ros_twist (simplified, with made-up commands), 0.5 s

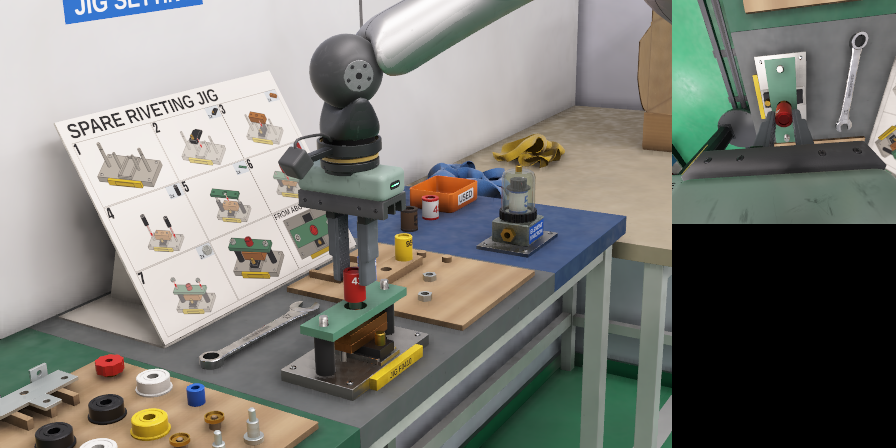R 455 493 112, 0 -1 -100, 100 -2 0, 23. Camera -113 1349 495, 54 -78 -30, -83 -56 -4

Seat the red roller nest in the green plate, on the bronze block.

twist: {linear: {x: -0.001, y: 0.000, z: -0.010}, angular: {x: 0.01, y: 0.00, z: 0.01}}
gripper: {position: 0.000}
